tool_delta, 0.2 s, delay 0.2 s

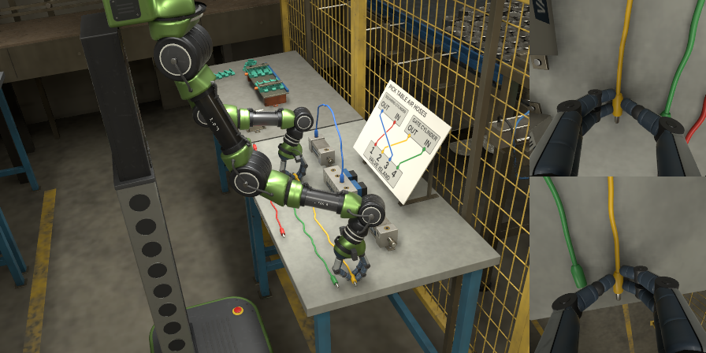R 160 1123 1171, 7 100 4, 97 -8 21, 6, tips 0 -12 143, 12 11 146, -12 12 146. L 21 1124 1730, 13 99 1, -96 13 -27, 6, tips 0 12 143, 12 -11 146, -12 -12 146. Base. Camera 2003, -5 54 84, 100 9 0

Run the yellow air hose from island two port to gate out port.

R516516462468521523494t500529483i500477488m500475487 L502492461521522475494t500473484i500524487m500523488
